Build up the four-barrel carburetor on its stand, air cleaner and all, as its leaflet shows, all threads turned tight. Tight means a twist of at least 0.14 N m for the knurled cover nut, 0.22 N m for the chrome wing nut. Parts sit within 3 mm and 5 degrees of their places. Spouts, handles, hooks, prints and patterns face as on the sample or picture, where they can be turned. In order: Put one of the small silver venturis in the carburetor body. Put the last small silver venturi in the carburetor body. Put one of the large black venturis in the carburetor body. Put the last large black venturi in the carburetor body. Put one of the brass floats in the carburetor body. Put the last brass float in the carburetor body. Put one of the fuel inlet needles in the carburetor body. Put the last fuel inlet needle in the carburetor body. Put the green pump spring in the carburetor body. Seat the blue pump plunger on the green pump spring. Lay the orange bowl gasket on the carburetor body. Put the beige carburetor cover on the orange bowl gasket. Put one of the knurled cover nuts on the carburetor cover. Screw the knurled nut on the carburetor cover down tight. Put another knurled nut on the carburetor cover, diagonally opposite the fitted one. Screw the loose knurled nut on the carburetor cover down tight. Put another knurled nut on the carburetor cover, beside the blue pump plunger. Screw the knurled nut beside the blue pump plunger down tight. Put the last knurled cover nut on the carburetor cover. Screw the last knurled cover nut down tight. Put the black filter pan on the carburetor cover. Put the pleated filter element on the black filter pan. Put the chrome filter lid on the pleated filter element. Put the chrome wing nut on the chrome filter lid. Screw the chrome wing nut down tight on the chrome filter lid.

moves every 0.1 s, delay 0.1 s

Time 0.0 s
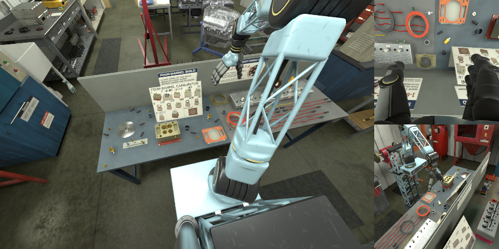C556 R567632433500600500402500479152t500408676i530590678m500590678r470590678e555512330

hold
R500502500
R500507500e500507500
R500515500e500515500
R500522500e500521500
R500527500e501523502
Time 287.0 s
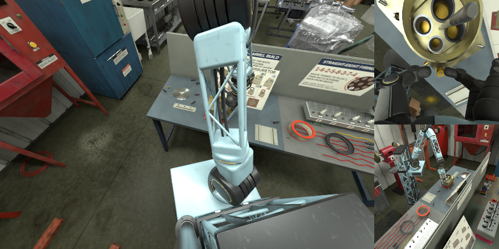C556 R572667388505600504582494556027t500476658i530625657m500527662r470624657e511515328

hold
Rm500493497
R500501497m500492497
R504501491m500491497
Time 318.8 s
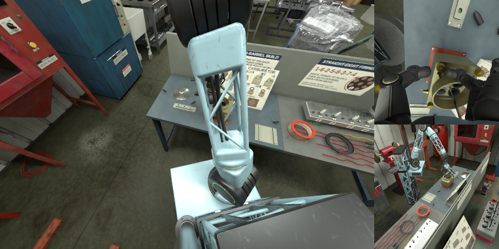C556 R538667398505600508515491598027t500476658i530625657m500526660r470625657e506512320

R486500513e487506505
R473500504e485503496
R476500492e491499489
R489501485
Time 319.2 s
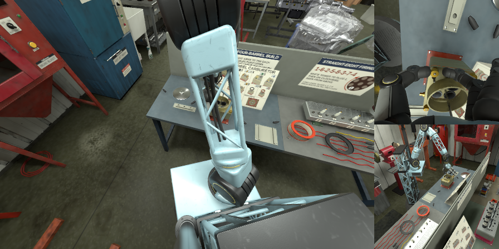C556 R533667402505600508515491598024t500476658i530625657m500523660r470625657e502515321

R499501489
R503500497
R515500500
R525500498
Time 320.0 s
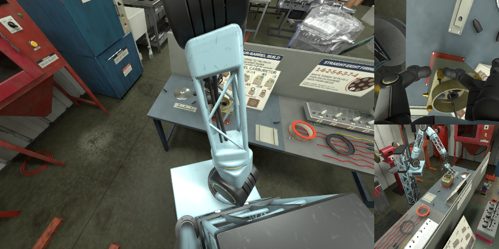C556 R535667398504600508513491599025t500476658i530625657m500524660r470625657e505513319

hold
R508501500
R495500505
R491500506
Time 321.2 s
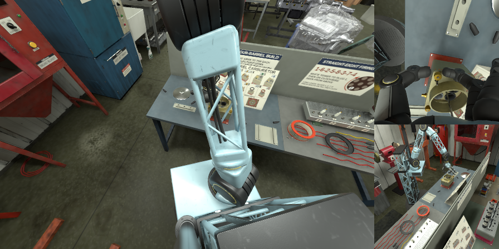C556 R531664401505600508509491599023t500476658i530625657m500523660r470625657e503512317

R479484533499481496500t500497500m500502500e488507507
R477492545500481496500e483514520
R476501551500481496500t500498500e481520529
R476506554501480497500e484523533
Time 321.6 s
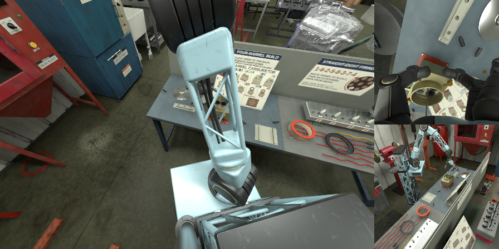C556 R523659416509599509482492598027t500474658i530625657m500524660r470625657e497517324

R479509554501480497500
R481510555502480497500
R488512556502481497500
R495513557502481497500
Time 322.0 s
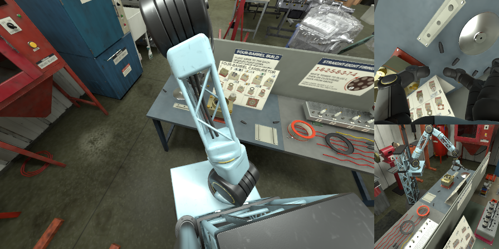C556 R514662438511599512455494589028t500473658i530625657m500524660r470625657e493528338

R506513557503480497500
R514513555504480497500
R524513552504480498500e519520536
R532513548504481498500e525519534
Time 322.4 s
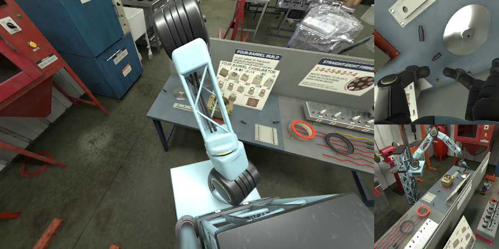C556 R517667461512598518432495573028t500473658i530625657m500524660r470625657e497537354

R538513545504481498500
R542513542504480498500
R543513538504483498500
R542514535503489499500
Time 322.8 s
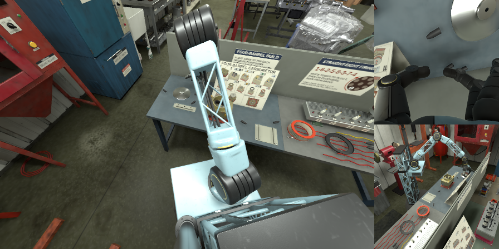C556 R530672477510597523416496554028t500473658i530625657m500524660r470625657e507543364

R537515527502495500500
R531516519502498500500
R521514508
R512510501
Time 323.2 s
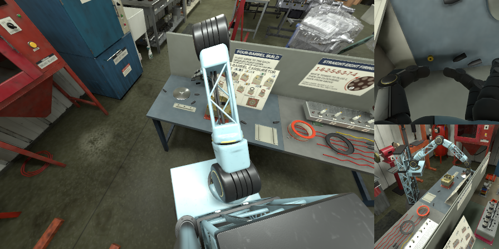C556 R544678488508596526411496545028t500473658i530625657m500524660r470625657e519550374

R505506498
hold
hold
R500500500
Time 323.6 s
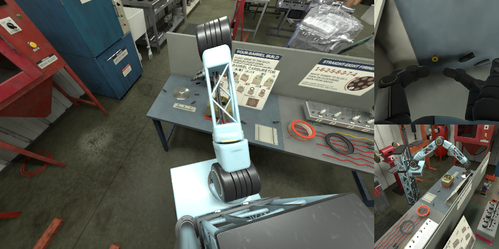C556 R548681488508596527411495545028t500473658i530625657m500524660r470625657e522552375

R502504500
R502510501
R503519503e500512509
R502525504e500516511
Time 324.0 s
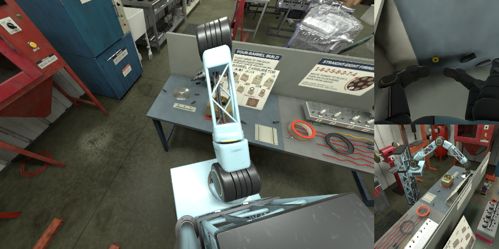C556 R548683488508596527411495545028t500473658i530625657m500524660r470625657e522552376

R502527503e501516511
R502523501e501513509
R501516500
R500510500
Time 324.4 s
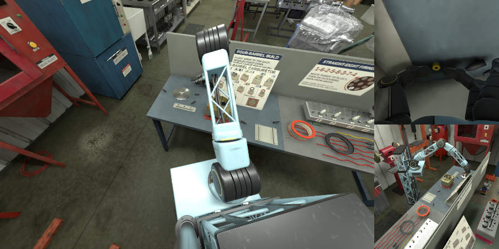C556 R549693490508596527411495545028t500473658i530625657m500524660r470625657e522559380

hold
hold
Rt500502500m500498500
R500500500t500506500m500495500
Rm500495500
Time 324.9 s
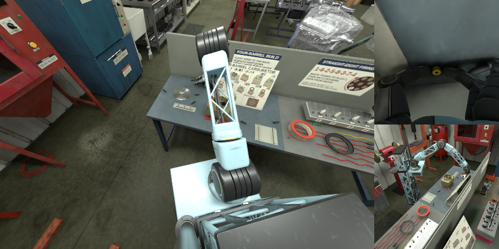C556 R549696490508596527411495545027t500473658i530625657m500524660r470625657e522560381

Rm500495500
Rt500503500m500495500
Rt500502500m500495500
Rt500498500m500499500
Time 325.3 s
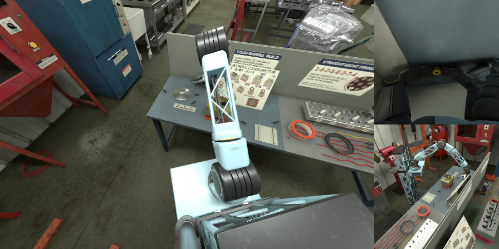C556 R549696490508596527411495545017t500479658i530625657m500519660r470625657e522560381

Rt500500499i500498502m500497498r500498502
Rt500502498i500493506m500495496r500494505
Rm500494496r500493506
Rt500504498i500492506m500494497r500492506
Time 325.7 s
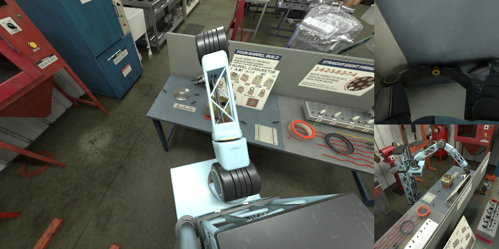C556 R549696490508596527411495545015t500478657i530621660m500517659r470621660e522560381

Ri500492506m500494498r500492506
Ri500492506r500492506
Rt500504499i500492506r500492505
Ri500492506r500492505
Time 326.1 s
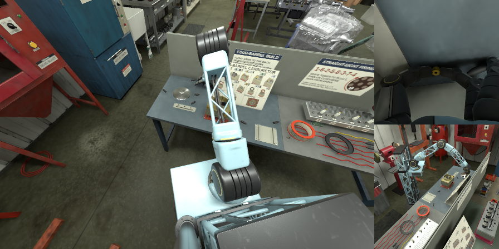C556 R549696490508596527411495545014t500479657i530617663m500516659r470613666e522560381

Rr500492505
Ri500492505r500492505
R501499500i500492505r500492505
R500493500i500492505r500492504
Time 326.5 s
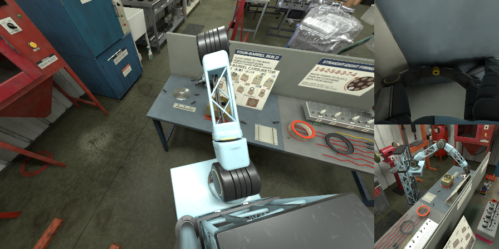C556 R549696490507596527411494545014t500479657i530615665m500516660r470604672e523560381

R498485501i500492505
R496472502i500492505
R494460503i500492505r500497501
R493449504i500492505
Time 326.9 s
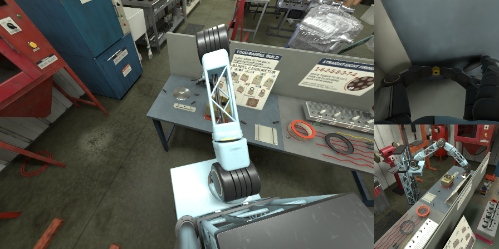C556 R548690490508596527411495544014t500479657i530607670m500516660r470596675e522557379

R492443505i500492504e493479483
R492440505e493480483
R491440505e495481484
R492441504t500504498i500497501m500494498e498482485
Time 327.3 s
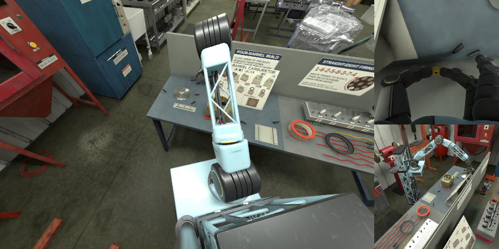C556 R545668492508596527411495544014t500479657i530597675m500516660r470594676e520548372

R493441503e498484486
R495441499499503500500
R499444492500506500500
R509453479500508500500
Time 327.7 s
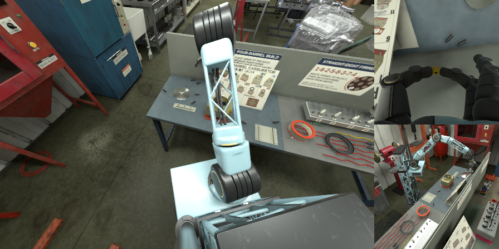C556 R542640492509596527412495547014t500479657i530595676m500516660r470594676e518538363

R519466466500510500500
R527486456499511500500
R530502452499511500500e500475470
R530511450499511500500e500478472
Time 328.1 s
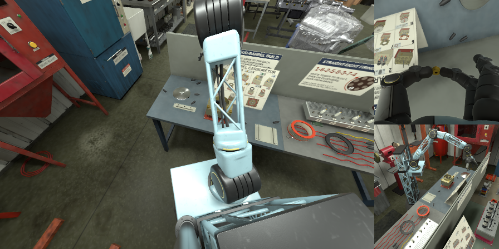C556 R549629481512596526418495557014t500479657i530595676m500516660r470594676e519529354

R530511450499511500500e501479472
R530509449499511500500e503480472
R529508448499511500500e503481472
R527506447499511499500
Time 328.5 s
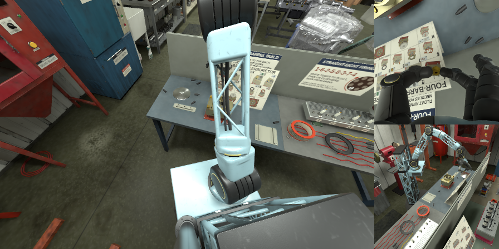C556 R561633460515596524428494569014t500479657i530595676m500516660r470594676e520520342

R526505447499511499500
R526505447499511499500
R526507447499510500500
R524514449499507500500
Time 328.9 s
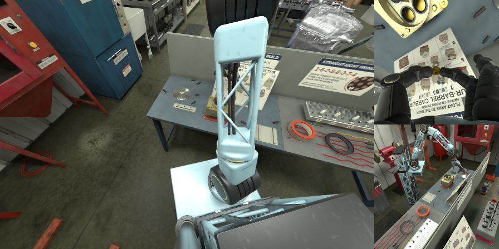C556 R572636438519596521439494579014t500479657i530595676m500516660r470594676e522513329

R522523453499505500500
R517534463
R512540473e501504510
R507539484
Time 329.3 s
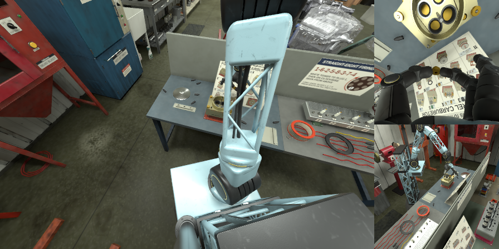C556 R581647418520596520446494584014t500479657i530595676m500516660r470594676e526510324

R503533492
R501522497
R500513499
hold
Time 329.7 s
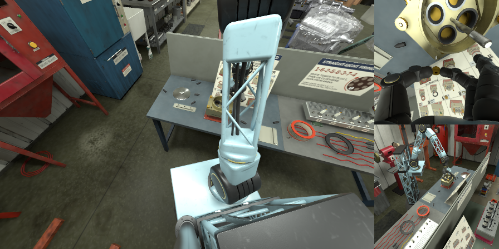C556 R583659414520596519446495584014t500479657i530595676m500516660r470594676e526512329

R500501500
hold
hold
R500500500
R499502500501500500500
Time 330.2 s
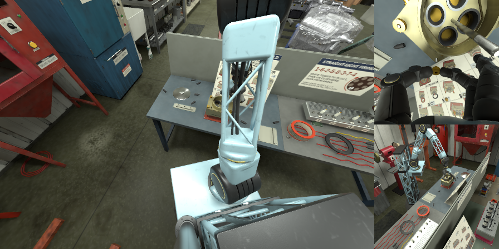C556 R583660415520596519446495584014t500479657i530595676m500516660r470594676e526513330

R498504499502500499500
R497505499502500499500
R498505499
R499506500501500500500
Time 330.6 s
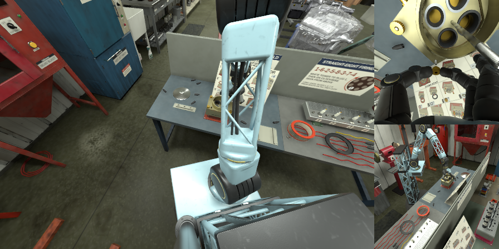C556 R582661415521595521446494584014t500479657i530595676m500516660r470594676e526513330

R500506500
R500505500
R500505500
R500506500
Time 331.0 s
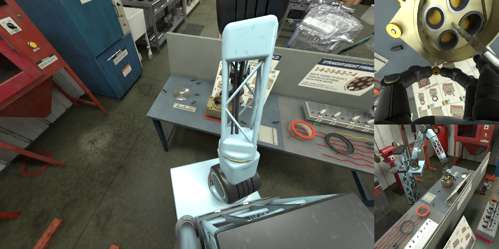C556 R582664414521595522446493584014t500479657i530595676m500516660r470594676e526513331

R500506500
R500506500
R500506500
hold
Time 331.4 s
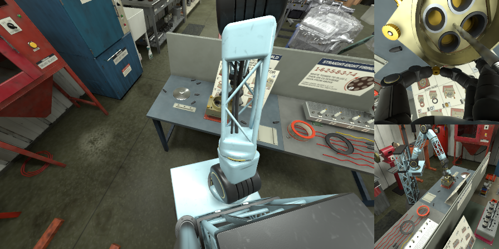C556 R582667415521595522446493584014t500479657i530595676m500516660r470594676e527514334

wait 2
Rt500503500m500494497
Rt500501500m500497499
Rt500499500m500500501
Rm500501500
hold
Rt500499500m500501500
Rt500497500m500502500
Rt500496500m500503500
hold
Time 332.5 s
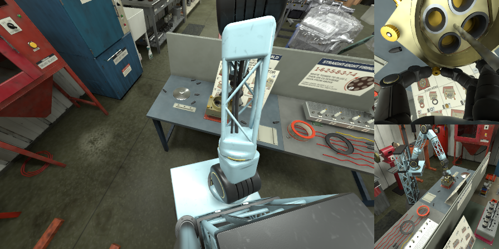C556 R582667414521595522446493584017t500478657i530595676m500518661r470594676e527514334

R500500500t500499500i500511494m500503499r500511494
Ri500520489r500520489
R500500500498500506500t500501501i500520489m500501500r500520489e510500502
R501499499495500513500i500515490r500515490e520501505
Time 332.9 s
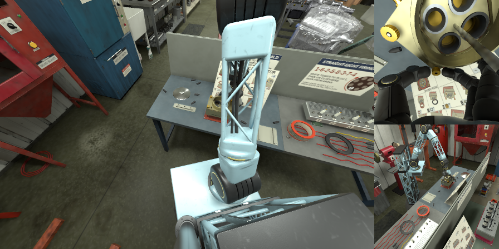C556 R582667414521595522446493584023t500475657i530603672m500522660r470603672e527514334

R503498500493499518500i500512491r500512491e524504511
R502498501492499519500i500509492r500509492
R495499498494499515500i500507494r500507494
R488500492497499509500e515498497
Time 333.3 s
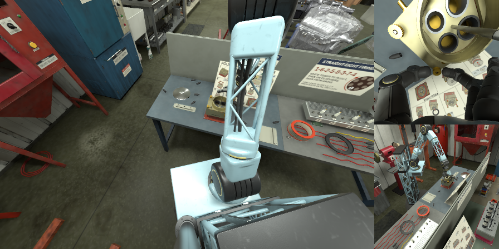C556 R582667414501599514447489584023t500476658i530621660m500522660r470621660e535516338

R493501487e510496492
R510501487r500501499e511498496
R524502499
R526500514
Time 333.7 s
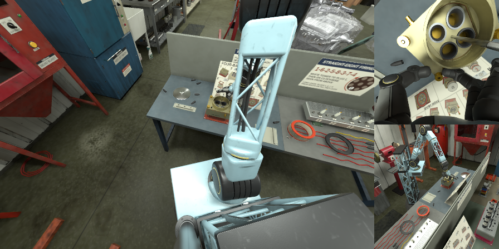C556 R581667410493599511447487584026t500476658i530624657m500525661r470624657e541515337

R519499524m500493497
R502498526m500491496
R481497516m500497499
R470498501
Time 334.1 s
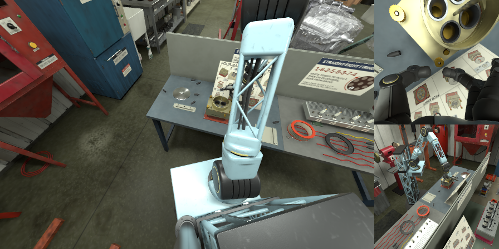C556 R585666419493599511447487584022t500476658i530624657m500522660r470624657e541518342

R475499484m500501501
R477502474
R495503477t500507498
R518504484t500504499
